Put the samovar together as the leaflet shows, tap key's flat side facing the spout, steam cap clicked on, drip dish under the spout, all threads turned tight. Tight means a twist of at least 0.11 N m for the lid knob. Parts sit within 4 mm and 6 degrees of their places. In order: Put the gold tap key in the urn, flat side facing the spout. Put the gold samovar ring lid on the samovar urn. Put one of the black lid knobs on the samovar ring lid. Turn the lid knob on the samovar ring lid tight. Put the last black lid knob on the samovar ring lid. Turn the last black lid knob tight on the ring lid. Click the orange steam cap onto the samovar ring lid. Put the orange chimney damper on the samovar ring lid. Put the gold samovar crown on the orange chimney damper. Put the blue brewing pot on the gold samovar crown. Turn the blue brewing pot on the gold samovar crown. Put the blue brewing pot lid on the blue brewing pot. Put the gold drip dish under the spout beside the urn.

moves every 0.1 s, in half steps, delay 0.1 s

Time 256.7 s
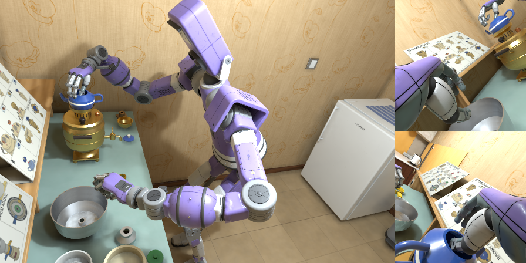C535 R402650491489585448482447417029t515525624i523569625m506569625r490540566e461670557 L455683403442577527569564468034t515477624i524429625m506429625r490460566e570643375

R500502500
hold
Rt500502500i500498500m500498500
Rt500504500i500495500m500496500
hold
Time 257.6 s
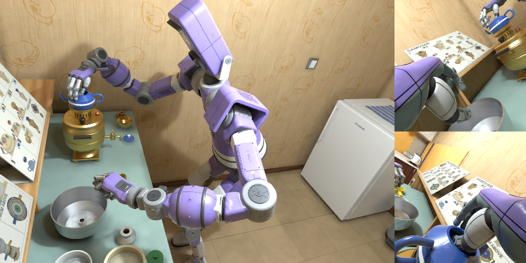C535 R402651491489585448482447417016t515531624i524561625m506562625r490540566e461670558 L455683403442577527569564468034t515477624i524429625m506429625r490460566e570643375

Rt500503500i500495500m500496500
Rt500503500i500495500m500496500
Rt499503501i500495500m500496501
Rt499504500i500500499m500496500
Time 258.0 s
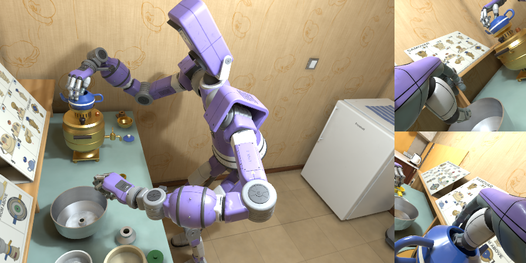C535 R402650491488585448482447417008t515534624i524556626m506558625r490540566e461670558 L455683403442577527569564468034t515477624i524429625m506429625r490460566e570643375

Rt500505500i500500499m500495500
Rt500506500m500500499
Rt500505500m500501500
Rt500504499i499499500m500496499
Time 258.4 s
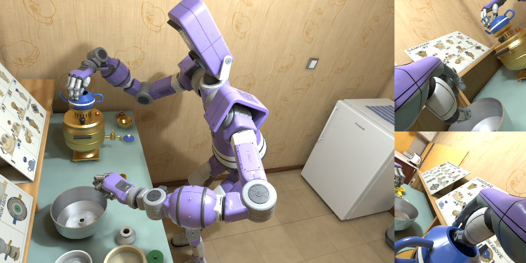C535 R402650491488585448482447417003t515539625i524557625m507557625r490540566e461670558 L455683403442577527569564468034t515477624i524429625m506429625r490460566e570643375

Rt501512495i498494498m499490497r500500498
Rt503521491i498489496m499486494r500500497
Rt503523489i498488495m499486493
Rt503524489m499486493r500500497
Rt502521491i498491497m498487494r500500497
Rt501517493i499494498m497489495
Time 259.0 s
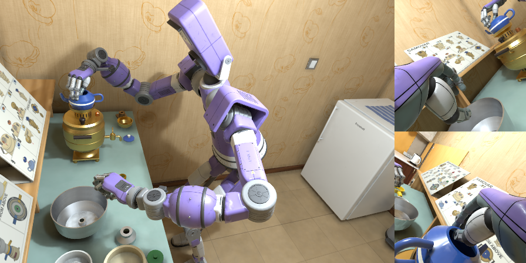C535 R402650491488585448482447417000t515540624i523554624m509555625r490540562e461670558 L455683403442577527569564468034t515477624i524429625m506429625r490460566e570643375

Rr500500497
R500500500502500499500
Rr500501497
hold
